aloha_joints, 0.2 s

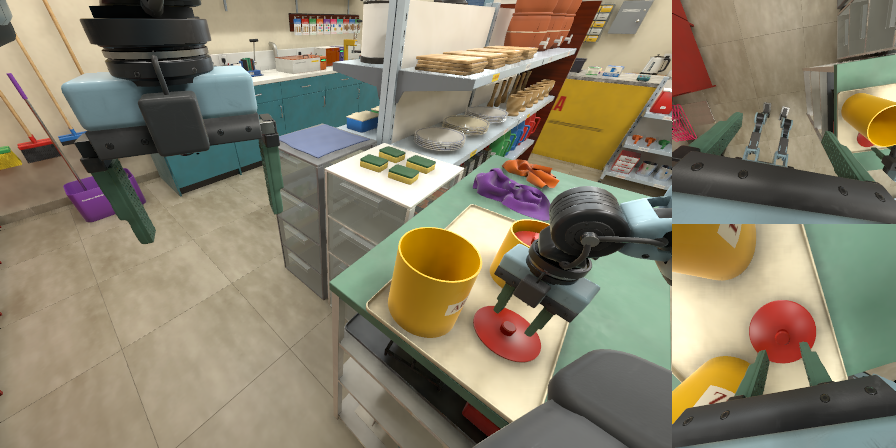R joints 57 102 -40 134 -88 77 -66, 313 -427 68, 0 0 -100, -98 -21 0, 44. L joints 150 10 -90 84 -57 98 -103, 432 -7 327, 0 0 -100, 0 -100 0, 110. Torso joints 416. Base. Camera 189 -34 477, 73 -31 -61, -39 -92 0
[2.609, 0.175, -1.576, 1.469, -0.998, 1.718, -1.804, 1.00, 0.990, 1.788, -0.695, 2.337, -1.535, 1.336, -1.147, 0.40, 0.416, 0.000, 0.000, 0.000]

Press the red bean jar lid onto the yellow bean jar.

[2.609, 0.175, -1.576, 1.469, -0.998, 1.718, -1.804, 1.00, 0.989, 1.789, -0.696, 2.336, -1.535, 1.335, -1.148, 0.40, 0.416, 0.000, 0.000, 0.000]
